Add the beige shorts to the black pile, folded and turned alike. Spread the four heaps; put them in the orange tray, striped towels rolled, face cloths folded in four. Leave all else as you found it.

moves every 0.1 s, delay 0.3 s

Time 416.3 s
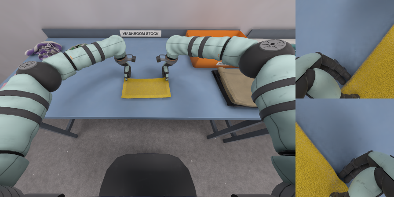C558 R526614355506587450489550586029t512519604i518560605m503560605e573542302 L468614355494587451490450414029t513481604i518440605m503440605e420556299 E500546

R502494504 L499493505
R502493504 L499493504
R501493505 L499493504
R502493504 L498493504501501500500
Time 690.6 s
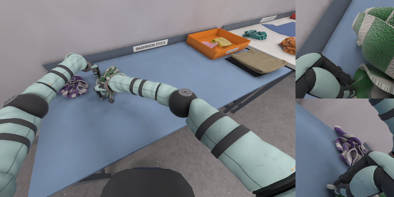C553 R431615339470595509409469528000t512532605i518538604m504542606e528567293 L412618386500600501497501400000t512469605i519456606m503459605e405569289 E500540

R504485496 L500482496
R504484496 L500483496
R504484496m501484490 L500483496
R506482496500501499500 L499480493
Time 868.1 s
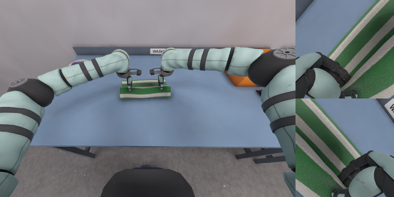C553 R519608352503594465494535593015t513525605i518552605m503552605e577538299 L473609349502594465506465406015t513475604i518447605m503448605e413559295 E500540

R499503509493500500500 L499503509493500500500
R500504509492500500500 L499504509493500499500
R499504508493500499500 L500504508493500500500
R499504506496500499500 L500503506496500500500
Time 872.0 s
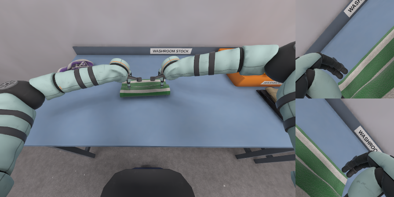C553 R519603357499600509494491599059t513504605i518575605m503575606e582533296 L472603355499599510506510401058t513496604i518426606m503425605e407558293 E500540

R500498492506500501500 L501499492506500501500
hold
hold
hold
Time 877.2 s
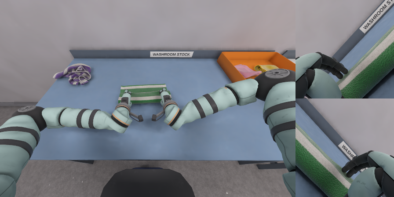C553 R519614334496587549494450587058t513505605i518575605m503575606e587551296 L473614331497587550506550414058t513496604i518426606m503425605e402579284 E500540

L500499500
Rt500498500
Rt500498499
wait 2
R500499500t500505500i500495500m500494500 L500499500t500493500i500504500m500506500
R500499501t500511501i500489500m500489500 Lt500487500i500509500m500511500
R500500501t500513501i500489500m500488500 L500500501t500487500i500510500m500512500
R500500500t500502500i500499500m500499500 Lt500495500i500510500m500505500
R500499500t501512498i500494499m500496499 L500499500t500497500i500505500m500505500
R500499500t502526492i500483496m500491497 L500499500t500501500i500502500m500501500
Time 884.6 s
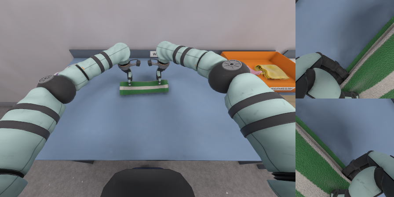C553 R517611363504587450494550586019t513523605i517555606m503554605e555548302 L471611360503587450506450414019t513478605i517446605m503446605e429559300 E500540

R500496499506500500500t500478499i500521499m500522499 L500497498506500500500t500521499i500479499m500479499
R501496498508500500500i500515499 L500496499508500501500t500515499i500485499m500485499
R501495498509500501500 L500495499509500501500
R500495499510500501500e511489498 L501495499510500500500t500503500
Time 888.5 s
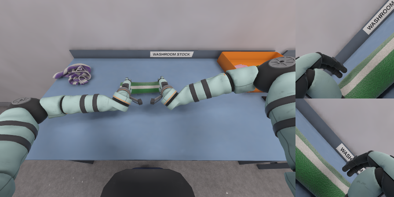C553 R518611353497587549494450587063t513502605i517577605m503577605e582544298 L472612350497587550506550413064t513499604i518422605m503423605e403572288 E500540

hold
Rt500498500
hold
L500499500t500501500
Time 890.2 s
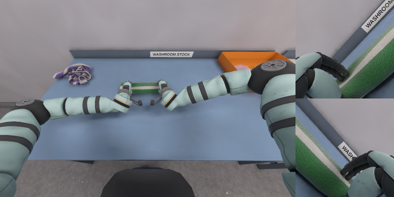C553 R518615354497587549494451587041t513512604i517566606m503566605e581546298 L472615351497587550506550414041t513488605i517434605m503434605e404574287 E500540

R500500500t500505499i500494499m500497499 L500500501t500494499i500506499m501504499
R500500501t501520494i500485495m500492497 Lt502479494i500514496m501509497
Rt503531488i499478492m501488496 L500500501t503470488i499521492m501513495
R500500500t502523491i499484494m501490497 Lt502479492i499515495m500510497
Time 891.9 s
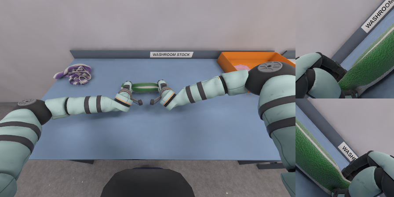C553 R518616356497587550494450586017t513525605i517553605m503555605e580547299 L472616353497586550506551414015t514475604i518448605m504447605e405574288 E500540

R501499501497500500500i500499500 L499499501497500500500
R501495503493500500500 L499495503492500500500
R500492504490501499500 L499492504489500499500
R500491504488501499500e495480500 L499490504489500499500
R500489503488500500500t499502499e496479499 L500489503489500499500t500499500
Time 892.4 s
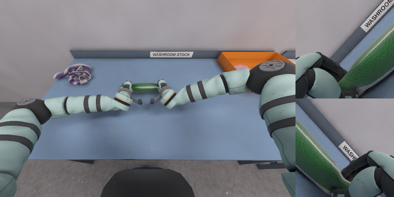C553 R518615356497588547494453588018t513524605i517553605m503555605e580546299 L472615354497588547506548412016t513476604i517448605m504447605e405573289 E500540

R500488502489500500500e495481499 L500488503489500500500
R500487503489500499500 L500487503489500500500
R500486505489500499500 L500486504488500499500
R500485506489500499500 L500485505488500499500
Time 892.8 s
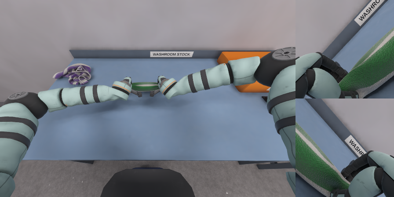C553 R518612357498595531494469595018t513523605i517553605m503554605e579538298 L472612354498595532506532405016t513476605i517448605m504447605e405567290 E500540

R499485505489500499500 L500485506489500499500e507483506
R499484505489500499500 L499485506489500499500
R500485506488500499500 L499485505489500500500
R500488504491500500500 L500488503491500500500
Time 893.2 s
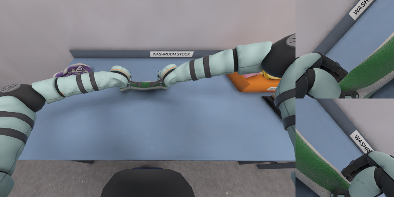C553 R518606359499599514494486599018t513523605i517553605m503554605e577530297 L472606356499599514507514401016t513476605i517448605m504448605e406561292 E500540

hold
hold
L500498499
hold
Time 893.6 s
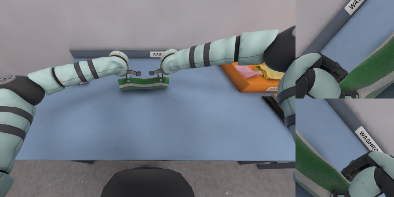C553 R517602361500600500493500600018t513523604i517553605m503554605e574525297 L471602358500600500507500400016t513476605i517448605m504448605e409555294 E500540

hold
hold
L501498498
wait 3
R502488499498500500500 L502488500499501500500
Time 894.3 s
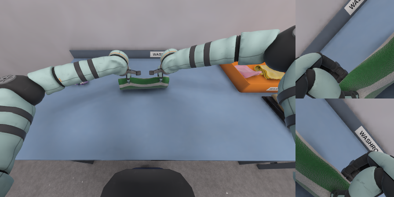C553 R517602361500600500494500600018t513523604i517553605m503554605e574525297 L472602358500600500507500400016t513476605i517448605m504448605e409555294 E500540

R504479500497501500500 L503479502498501500500
R505476500497502500500 L504476503497501500500
R505476500497501499500 L505476502497502500500
R504476500497501499500 L504476502497502499500
R504476500497502500500 L504476503497501499500
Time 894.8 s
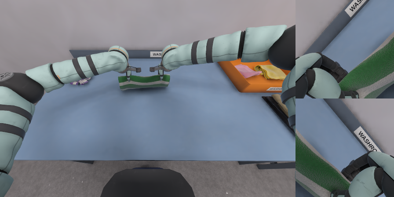C553 R518597361500600498494502600018t513523604i517553605m503554605e575523296 L472597359500600498506498400016t513476605i517448605m504448605e410552295 E500540

R504475498497502500500 L504475501497501500500
R503474497e498489496 L503473499498502501500
R503473497498502500500 L503473499498502500500
R503475497498502500500 L502475499
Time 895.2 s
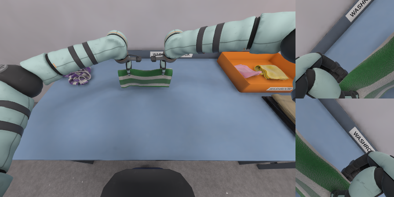C553 R520587362500600493497507600018t513523604i517553605m503553605e575519294 L474587360501600493503493400016t513476605i517448605m504448605e413547296 E500540

R502485497 L501484499499501500500
R500494498
hold
hold
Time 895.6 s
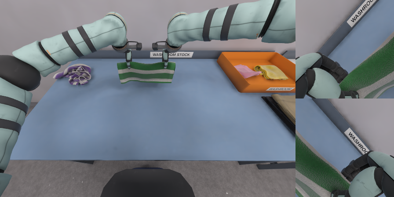C553 R521577361500599490499510599018t513523604i517553605m503553605e576514292 L475577361500600490501490401016t513476605i517448605m504448605e416541297 E500540

hold
B500497500
B500493500
B500487500
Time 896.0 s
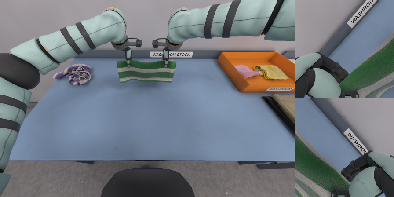C553 R521576361500599490499510599018t512523604i517553605m503553605e576513291 L475575361500599489500489401016t513476605i517448605m504448605e416540297 E500540

B500481500
B500476500
B500471500
B500465500
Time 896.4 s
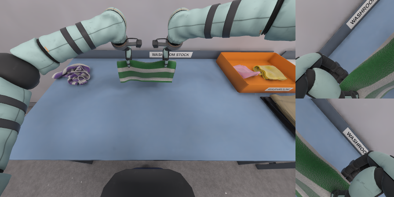C553 R522575361500599490499510599018t512523604i517553605m503553605e577513292 L476576361501599490500490401016t513476605i517448605m504448605e417540297 E500540

B500460500
B500456500
B500452499
B500447499
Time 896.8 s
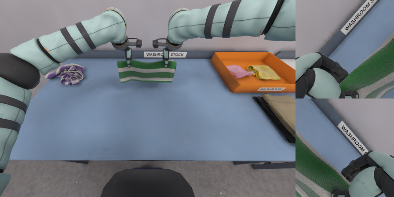C553 R522575361500599490499510599018t512523604i517553605m503553605e577513292 L476576361500599490500490401016t513476605i517448605m504448605e417540297 E500540

B500443500
B500440500
B500437500
B500435500
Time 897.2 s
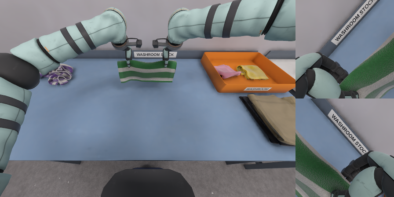C553 R522575361500599490499510599018t512523604i517553605m503553605e576513292 L476576361500599490500490401016t513476605i517448605m504448605e417540297 E500540

B500433500
B500431499
B500429499
B500428500
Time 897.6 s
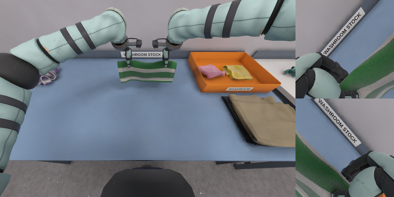C553 R521575361500599490499510599018t512523604i517553605m503553605e576513292 L475576361500599490500490401016t513476605i517448605m504448605e416540297 E500540

B500428500
B500428500
R500498499 B500428500
B500429499
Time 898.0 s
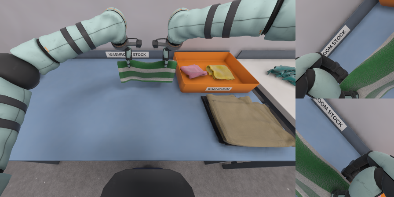C553 R521576361500599490499510599018t512523604i517553605m503553605e576513292 L475576361500599490500490401016t513476605i517448605m504448605e416540297 E500540

B500431499
B500432500
B500434500
B500437500
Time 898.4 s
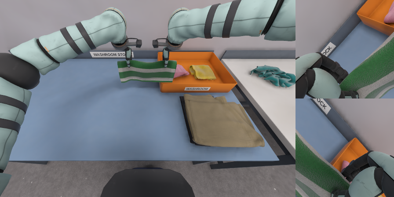C553 R521575361500599490499510599018t512523604i517553605m503553605e576513292 L475575361500599490500490401016t513476605i517448605m504448605e416540297 E500540

B500441500
B499444500
B499447500
B500451500
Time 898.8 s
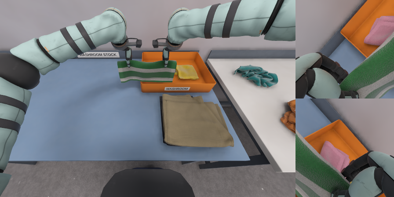C553 R521576361500599490499510599018t512523604i517553605m503553605e575513292 L475575361500599490500490401016t513476605i517448605m504448605e415540297 E500540

B500456499
B500460499
B500465500
B500470500
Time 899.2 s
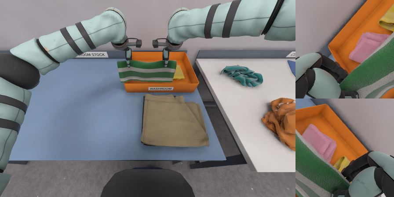C553 R521575361500599490499510599018t512523604i517553605m503553605e575513292 L475575361500599490500490401016t513476605i517448605m504448605e415540297 E500540

B500475500
B500481500
B500487500
B500492500
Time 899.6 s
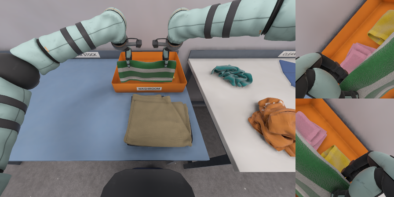C553 R521576361500599490499510599018t512523604i517553605m503553605e575513292 L475575361500599489500490401016t513476605i517448605m504448605e415540297 E500540

hold
hold
R496503505501500500500 L496503505501500500500
R495508512502500500500 L494508512502500500500
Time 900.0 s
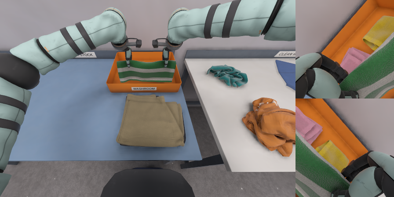C553 R521576361500599490499510599018t512523604i517553605m503553605e575513292 L475575361500599490500490401016t513476605i517448605m504448605e415540297 E500540

R495510515502500500500 L494509515503500500500
R495509515502500500500 L495509515
R495508515503500500500 L495509514502499500500
R495509514503500500500 L495509513503499500500
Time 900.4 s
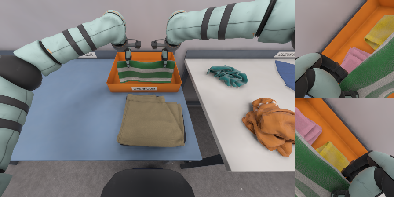C553 R520577364500600491499509600018t512523604i517553605m503553605e574515293 L474578364500600491500491400016t513476605i517448605m504448605e417542298 E500540

R496513512503500500500 L497512511503500500500
R499516511 L499516510502500500500
R501518510502500500500 L500517510502500500500
R501517509 L500517509
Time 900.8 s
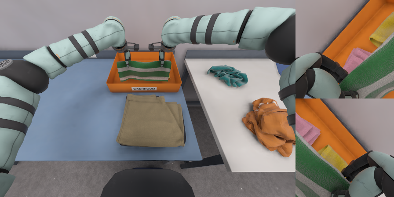C553 R518582371500600494499506600018t512523604i517553605m503554605e568521296 L472582371500600494501494400016t513476605i517448605m504448605e418546298 E500540

R500509505 L500510505
R500501500i500498500
hold
L500497498501500500500
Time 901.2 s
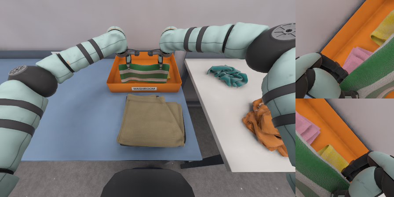C553 R518591376500600496499504600018t512523604i517553605m503554605e565528299 L471591376500600496501496400016t513476605i517448605m504448605e421551299 E500540

hold
hold
hold
hold
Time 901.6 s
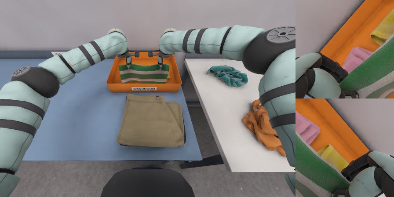C553 R517591377500600496499504600017t512523604i518552606m503554605e565528299 L471591376500600497501497400016t513476605i517448605m504448605e421551299 E500540

R500498498
L501498498
L501498498
hold
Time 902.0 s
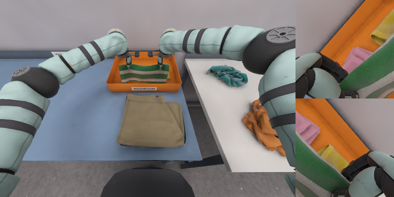C553 R517591377500600496499504600017t512523604i518552606m503554605e565528299 L471592376500600497501497400016t513476605i517448605m504448605e421551299 E500540

hold
R500502498 L500502498
R500507498 L500507498
R500509499 L500509499
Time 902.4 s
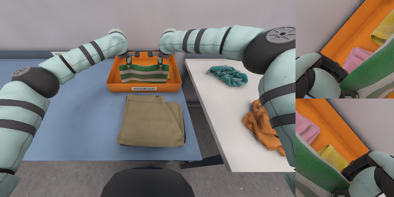C553 R517591377500600496499504600017t512523604i518552606m503554605e565528299 L472591376500600497501497400016t513476605i517448605m504448605e421551299 E500540

R501508499 L500508499
R501508498 L500508498
R501508497 L500508497
R500507495499500500500 L500507495499500500500
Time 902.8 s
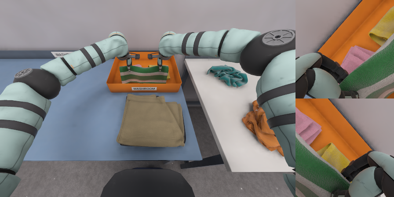C553 R517594377500600496499504600017t512523604i518552606m503554605e565530300 L472595376500600497501497400016t513476605i517448605m504448605e421553299 E500540

R500507492498500500500 L500507492497500500500
R501507490497500500500 L500507490497500500500
R501507490497500500500e498503501 L500506490497500500500
R500507490497500500500 L500506491497500500500
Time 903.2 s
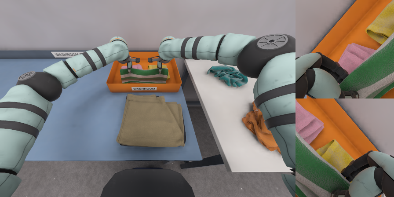C553 R517599376500600496499504600017t512523604i518552606m503554605e565532300 L472599376500600496501496400016t513476605i517448605m504448605e421555298 E500540

R500506490497500500500 L500507490497500500500
R501505490496500500500 L500506490496500500500
R501503490496500500500 L500503490495500500500
R500503489495500500500 L501502489495500500500
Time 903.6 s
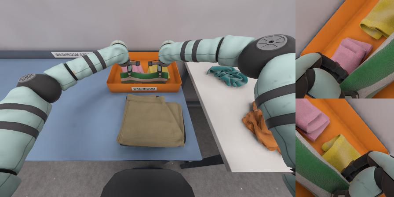C553 R517603373500600491499509600017t512523604i518552606m503554605e565532300 L472603372500600491501491400016t513476605i517448605m504448605e420556298 E500540

R500503488495500500500 L501502489496500500500
R500503489495500500500 L500503489496500500500
R500502490496500500500 L500502490496500500500
R500501493 L500500494497500500500
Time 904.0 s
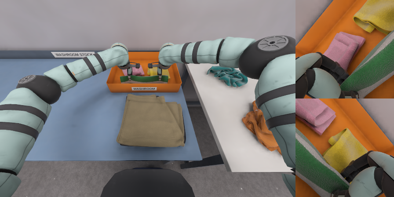C553 R518605368500599485499515599017t512523604i518552606m503553605e566533300 L472605368500599485501485401016t513476605i517448605m504448605e419557298 E500540

R501499497499500500500 L500499497
hold
hold
R500494497499500500500 L500494498499500500500
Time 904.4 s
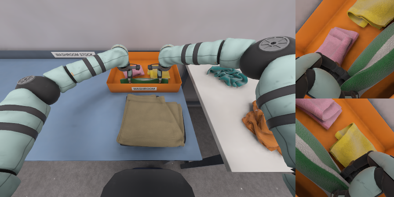C553 R517607365500598480499520598017t512523604i518552606m503553605e567533300 L472607364500598479501479402016t513476605i517448605m504448605e418558297 E500540

R500490496498500500500 L500490496498500500500
R500489495498500500500 L500489495498500500500
R501491496498500500500 L500491496498500500500
R501496499496500500500 L500496499496500500500
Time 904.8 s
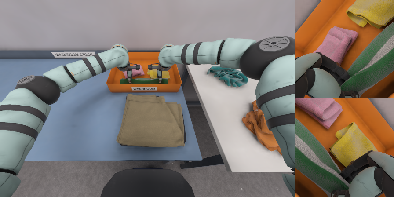C553 R518606364500598478499522598017t512523604i518552606m503553605e567533300 L472606364500598478501478402016t513476605i517448605m504448605e418557297 E500540

R500502501494500500500 L500502501494500500500
R500505504494500500500 L500505504494500500500
R500505505496500500500 L501505506495500500500
R500505505496500500500 L500504506496500500500
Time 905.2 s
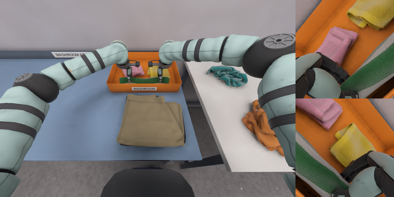C553 R518603364500597474499526597017t512523604i518552606m503553605e567532300 L472604363500597474501474403016t513476605i517448605m504448605e419556298 E500540

R501505505496500500500 L500504505497500500500
R500505506498500500500 L500505505498500500500
R500506506499500500500 L500506506499500500500
R500506506 L500506507499500500500
